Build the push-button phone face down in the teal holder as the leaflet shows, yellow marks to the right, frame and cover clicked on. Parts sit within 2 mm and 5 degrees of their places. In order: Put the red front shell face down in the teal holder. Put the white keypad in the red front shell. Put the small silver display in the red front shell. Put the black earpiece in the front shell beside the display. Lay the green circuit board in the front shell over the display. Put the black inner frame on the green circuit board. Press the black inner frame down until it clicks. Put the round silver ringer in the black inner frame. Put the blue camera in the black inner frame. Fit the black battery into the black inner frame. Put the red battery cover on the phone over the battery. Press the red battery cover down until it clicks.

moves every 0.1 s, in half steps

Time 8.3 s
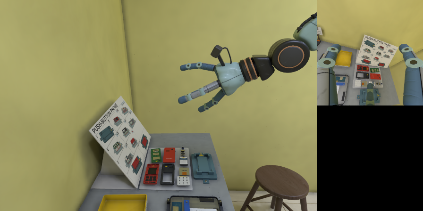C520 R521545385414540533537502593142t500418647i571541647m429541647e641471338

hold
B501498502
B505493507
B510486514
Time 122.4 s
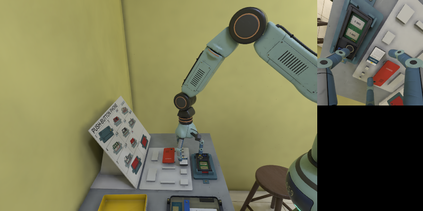C520 R522632439501600500400501507097t500440647i547527647m453528647e568503408

R457524493t500508500i496498500m504497500
R475522497t500508500i496498500m504498500
R490516499t500508500
Rt500501500i493496499m507496499
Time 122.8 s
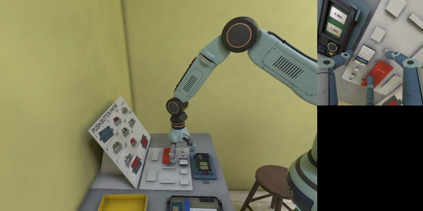C520 R516636438501600500400501508083t500448647i542524647m458524647e564508408

Rt500516497i475486493m525486493
Rt500505499i494496499m506496499
Rt500501500i506503501m494503501
hold
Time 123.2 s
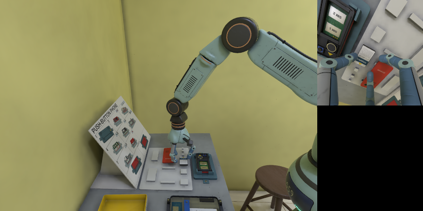C520 R516637438500600500400500507060t500457646i531518645m469518645e564508408

Ri488493502m513493502
Ri484491501m516491501
Ri483490500m517490500
Ri491495499m509495499
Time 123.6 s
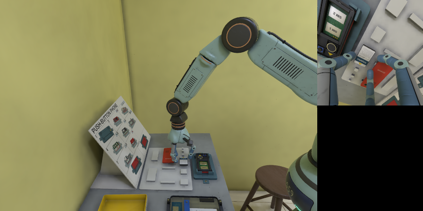C520 R516637438500600500400500507052t500454647i524514648m476514648e564508408

hold
hold
hold
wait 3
R502506500500502500500
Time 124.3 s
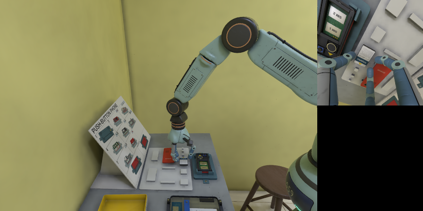C520 R516637438500600500400500507043t500453647i518511647m482511647e564508408

R504514500
R502516500
R500514500
R500510500
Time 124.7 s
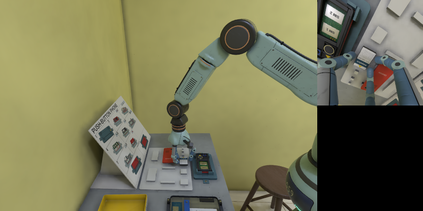C520 R516640438500600500400500508043t500453647i518511647m482511647e563510409

R500506500
R500504500
hold
hold
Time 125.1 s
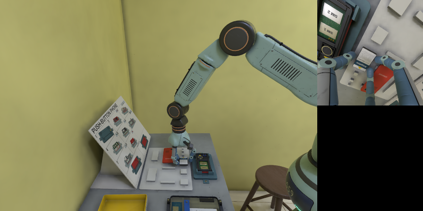C520 R516641438500600500400500508043t500453647i518511647m482511647e562510409

hold
Rt500504500
hold
Rt500504500
Rt500504500
Rt500504500
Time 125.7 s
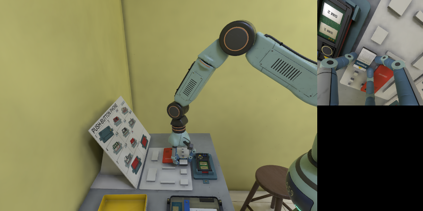C520 R516641438500600500400500508040t500458647i518511647m482511647e562510409

Rt500504500
Rt500504500
Rt500504500m499499500
Rt500505499i500499499
Rt500506499m498498499
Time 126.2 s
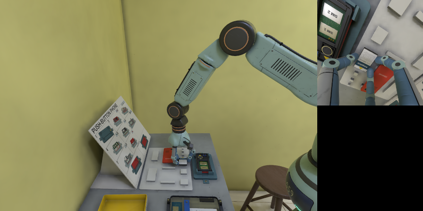C520 R516641438500600500400500508039t500461647i518512647m482511647e562510409

Ri501497499
hold
R500498500t500506499i500497500m500497500
R500490500
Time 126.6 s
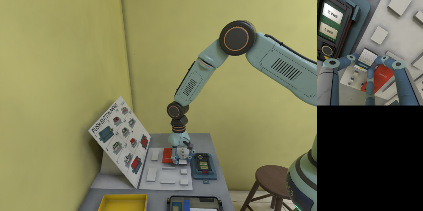C520 R516640438500600500400500508038t500462647i518512647m481511646e562510409

R502482500
R509470495
R521462488
R542464477502500500500
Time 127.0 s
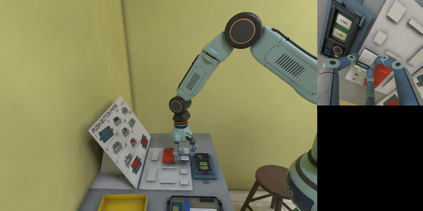C520 R518635436500600500400500508038t500462647i518512647m481511647e566505407

R561474467
R568486462
R564498464
R553506472
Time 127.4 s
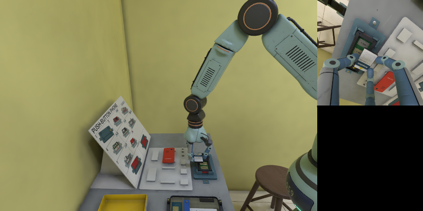C520 R533631428500600501400500508038t500462647i518512647m481511647e573496403

R540512479500500498500
R523514487
R507512495
R500508498
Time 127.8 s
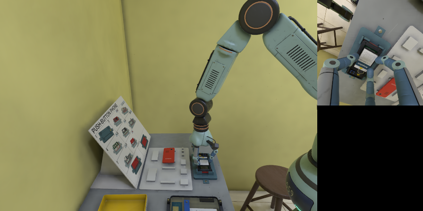C520 R538634426500600501400500508038t500462647i518512647m481511647e573496402

R500504500
hold
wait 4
R500502500498500498500
R500504500496500496500
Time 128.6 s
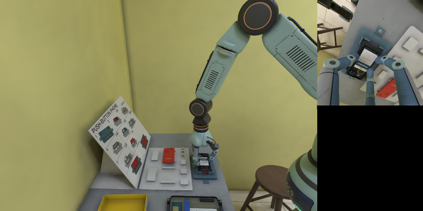C520 R538634426501600501400501508038t500462647i518512647m481511647e573496402

R500504500498500496500
hold
hold
R500498500
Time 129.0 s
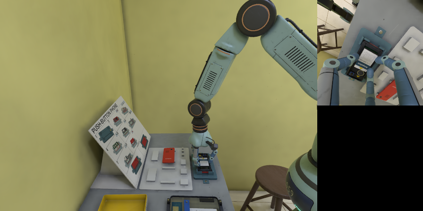C520 R538635425503600500400503508038t500462647i518512647m481511647e572497403

Rt500504499i500498500m500498500
R500500500t500501500i500499500m500499500
R500502500t500499500i501501500m499501500
Rt500497500i503502500m497502500
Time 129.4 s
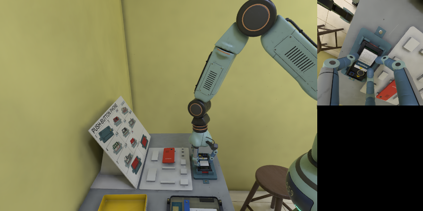C520 R538635425503600500400503508039t500461647i518512647m481512647e572497403

R500498500t500495500i505503500m495503500
R500488500t500489500i517509500m483509500
R500480500t500494500i515507500m485508500
R500486500t500501500
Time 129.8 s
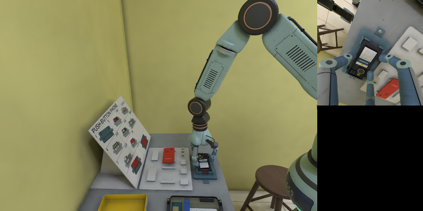C520 R538633425503600500400503508064t500452647i530519647m469518647e573496402

Rt500506499m495502499
hold
hold
hold
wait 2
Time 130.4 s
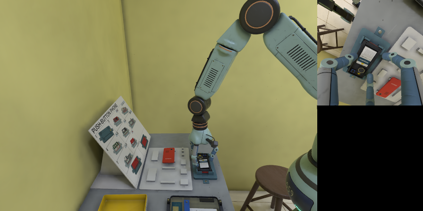C520 R538632426503600500400503508067t500458646i535521647m464521646e574495402

R496492500501500506500
R492486499502500514500
R488488499501500524500
R486496500501500528500
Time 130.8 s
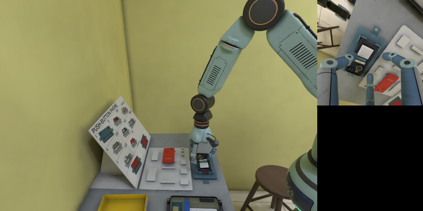C520 R536630425492600500401493508067t500458646i535521647m464521646e577493401

R486500500503500526500
R486502500503500524500
R488504501502500520500
R494506503501500512500
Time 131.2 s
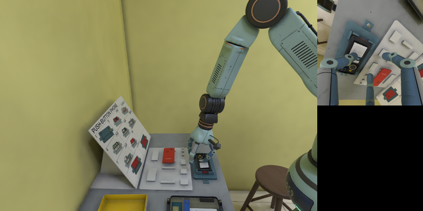C520 R532631426475597502403475508067t500458646i535521647m464520646e578492402

R496508500501500506500
R498508500
R500508500
R500508500
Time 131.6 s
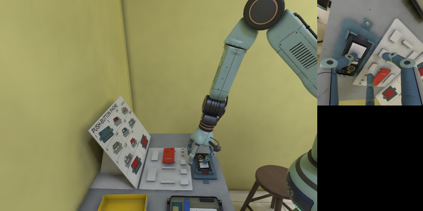C520 R532632426473596503404473508066t500458646i535521647m464520646e577493403

R500508500
R498510500t500500501
R496510500498500502500t500498502
R492512501
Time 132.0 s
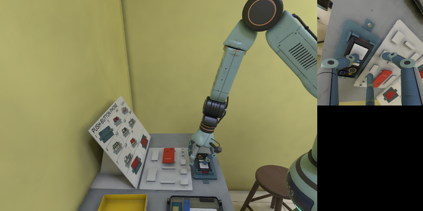C520 R533634426473596503404473508064t500463645i535521647m464520646e576494403

Rt500495502
Rt500493503
R490496501t500491503
R490482501498500500500t500489503
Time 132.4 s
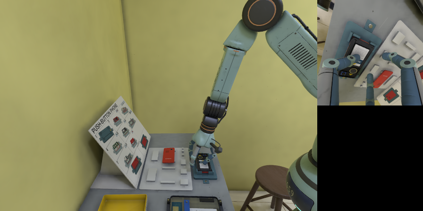C520 R533634425474596503404474508063t500464646i535521647m464520646e576494403

R498482500497500494500t500489503
R508488499499500488500t500497500
R516496500500500480500t500503499
R520500500499500476500
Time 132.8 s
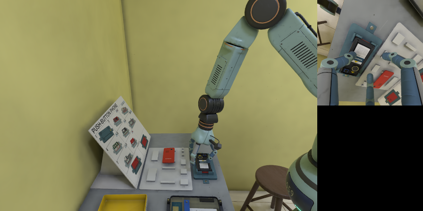C520 R534632425481598501402480508069t500455648i535521647m464520646e577492402

R524502501499500474500t500503499
R522502501499500476500
R516502500500500484500
R506502501501500492500
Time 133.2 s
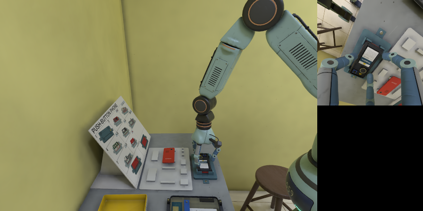C520 R539632425498600500400498508066t500458647i535521647m464520646e576493402

hold
hold
hold
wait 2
R496492502t500488500i511506499m490506500
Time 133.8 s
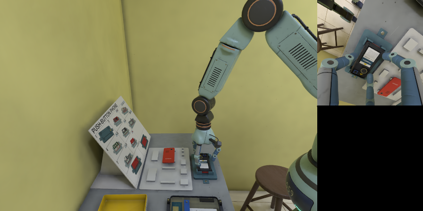C520 R540632425500600501400500508067t500458647i535521647m464521646e575494402

R491486505t500479500i519511499m481511500
R476484515m483510500
R459488525i511506500
R442494537
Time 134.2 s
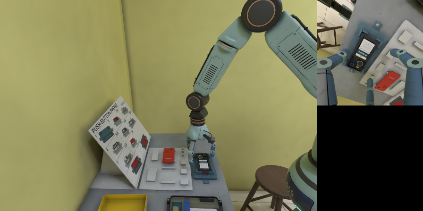C520 R533629430500600501400500508107t500438647i553531647m447531647e575494402

R429498544500500498500
R423500547
R423502547
R423506547500500500500
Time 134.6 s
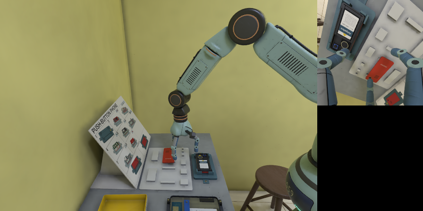C520 R517629440502600500400502508109t500438647i554531647m446531646e568503407

R423510547
R427516545500500500500
R434520542
R447524532
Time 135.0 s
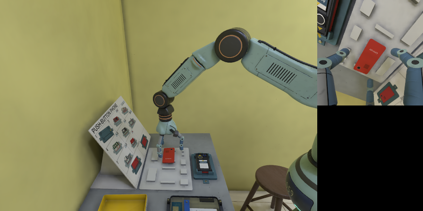C520 R502632450503600500400503508109t500438647i554531647m446531646e560516413

R460528523502500500500
R477524513
R491516505
R498506502
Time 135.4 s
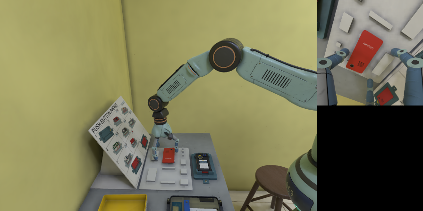C520 R498637452503600500400503508109t500438647i554531647m446531646e557524415

R500502500
hold
hold
Ri491495500m508495500
Ri476486500m523487500
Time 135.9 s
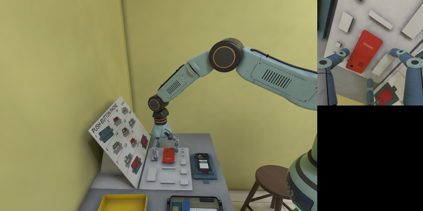C520 R498637452503600500400503508103t500438647i550529647m450529646e556524415

Rm522487501
Ri480488500m520489500
Ri486492499m515492499
hold
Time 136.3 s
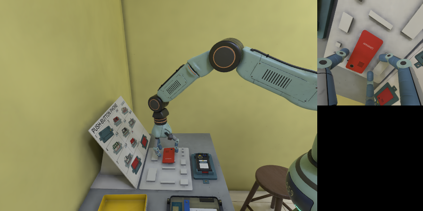C520 R498637452503600501400503508067t500437647i526515647m473516647e557524415

Rm506497500
Ri498499500
hold
hold
R502510502498500502500
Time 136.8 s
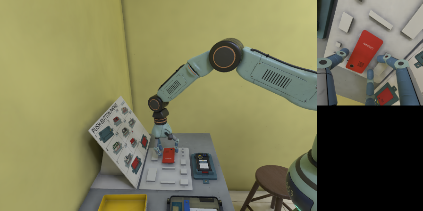C520 R498637452503600501400503508061t500437647i523513647m477514647e557524415

R502518502
R502520502500500502500
R500520500
R500516500
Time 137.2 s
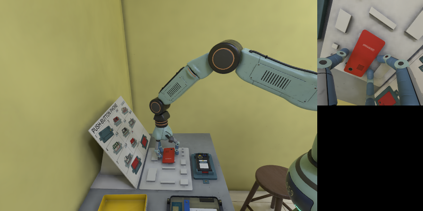C520 R498640452501600500400501508061t500437647i523513647m477514647e556525416

R498510500
hold
hold
Rt500506501m499500500
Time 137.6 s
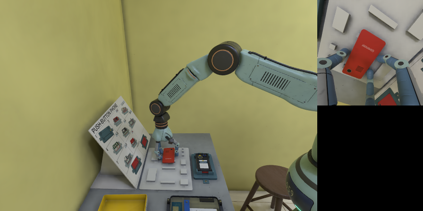C520 R498642452501600500400501508061t500437647i523513647m477513647e556526416

hold
Rt500506500
Rt500504500
Rt500505500
Rt500506500m499500500
Rt500506500
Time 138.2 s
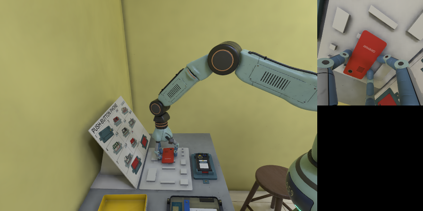C520 R498642452501600500400501508057t500444647i523514647m477514647e556526416

Rt500506500
Rt500506500i500497501m499498500
hold
hold
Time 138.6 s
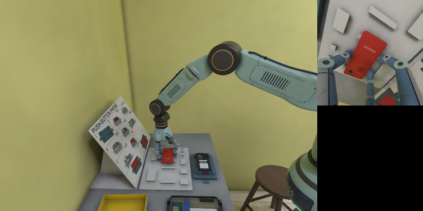C520 R498642452501600500400501508057t500446647i523514647m476514647e556526416

R500490500t500502499m501498499
R504478500m502497499
R515464492m501496500
R530454482500500502500t500506500
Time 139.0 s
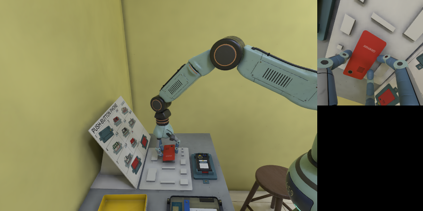C520 R500636451501600500400501508057t500445646i523514648m477514647e557522415

R557456469
R582464458500500502500t500506500
R593478451500500504500
R595488449
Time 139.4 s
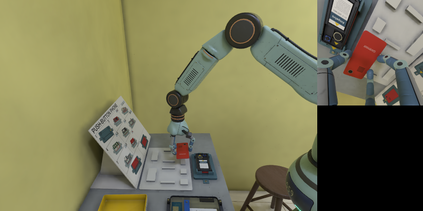C520 R517630442498600501400497508056t500445646i523514648m477514647e567505409

R591498451498500502500
R585506454
R570514464500502500500
R551520472500502500500
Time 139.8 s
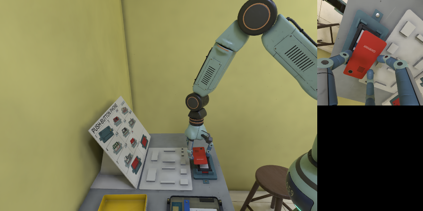C520 R534632433496600501400496509056t500445646i523514648m477514647e574496405

R528522485500500500500
R511518495
R502510500
R500504500
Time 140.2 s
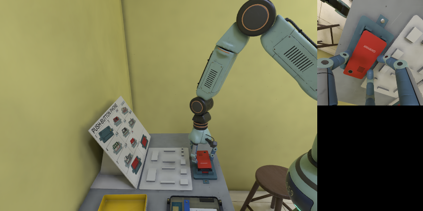C520 R536635431496600501400496508056t500445646i523514648m477514647e574497405

hold
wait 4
R500502500498500504500
R500504500499500508500
R500502502499500506500
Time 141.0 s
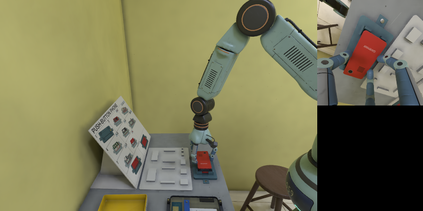C520 R536635431493600501401493509056t500445646i523514648m477514647e574497406

hold
R500500500
hold
Rt500504500i500498500m500498500
Rt500501500i500499500m500499500
R500502500t500499500i501501500m499501500
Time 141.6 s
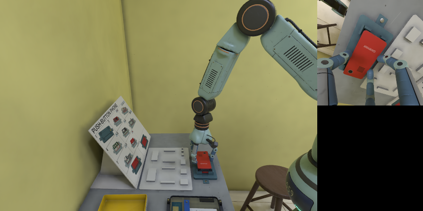C520 R536635431492600500401492508057t500445646i523514648m477514647e574497406

Rt500497500i503502500m497501500
R500498500t500495500i505503500m495502500
R500488500t500484500i524513499m476513499
R504480500t500483500i531517498m470517499
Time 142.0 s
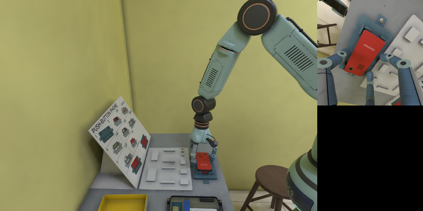C520 R536634431492600500401492508082t500434647i535521648m465520648e575496406

R524486497500500496500i526514498
R542494495501500492500t500498500m486508499
R548500497501500492500t500505500i505502499
R548504497501500492500t500508500
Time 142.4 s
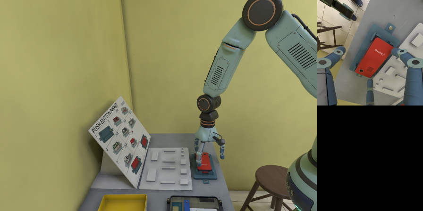C520 R545633430497600500400497509115t500430647i555532646m445531647e578493405

R534504498499500494500t500508500
R520504498500500496500
R510502499500500496500
hold
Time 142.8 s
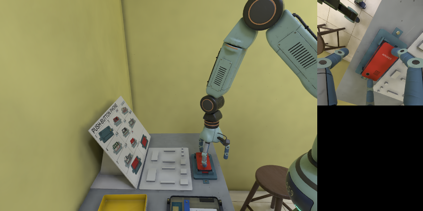C520 R549633430500600500400500508111t500436647i555531646m445532647e578493405

R500500500
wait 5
R500502500
R502506500
R502508500
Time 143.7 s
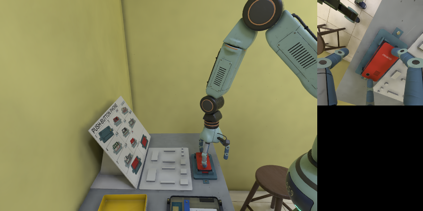C520 R549634430500600500400500508111t500436647i555531646m445532647e578493405

R500510500
R500510500
R500512498
R500516500
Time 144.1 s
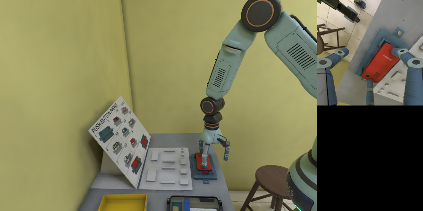C520 R549635430499600500400499509111t500436647i555531646m445531646e577494406

R500520500
R500524500i500501501
R502526500i499502501
R502530500i499502502m500501501
